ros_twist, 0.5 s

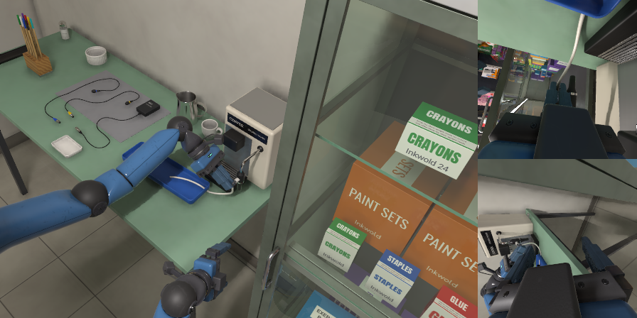R 562 -136 78, 82 14 -55, -48 -36 -80, 94. L 769 30 101, 16 -76 -63, 98 19 2, 6. Camera 107 -497 1047, 57 43 -70, 65 -76 7

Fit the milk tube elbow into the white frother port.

right_twist: {linear: {x: 0.000, y: 0.000, z: 0.000}, angular: {x: 0.00, y: 0.00, z: 0.00}}
right_gripper: {position: 0.094}
left_twist: {linear: {x: 0.011, y: 0.000, z: 0.000}, angular: {x: 0.02, y: -0.01, z: 0.00}}
left_gripper: {position: 0.000}
